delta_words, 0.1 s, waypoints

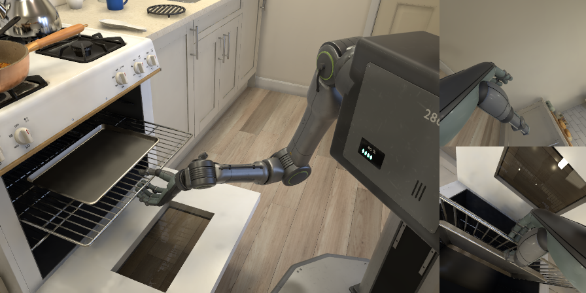R -227 752 909, -92 -4 40, -4 100 1, 31, tips 18 31 148, 25 80 149, 5 80 149, -15 81 144, -33 83 130. L 47 446 -113, -100 -3 1, 1 -4 100, 114, tips 18 13 147, 25 -124 148, 5 -124 149, -15 -125 145, -33 -123 122. Camera 1340, 2 56 83, 100 -3 0

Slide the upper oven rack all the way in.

R right 47 up 3 near 17 tipaway 0 close 1t501500500i500501500m500500500r500501500l500501500 L right 0 tipaway 0
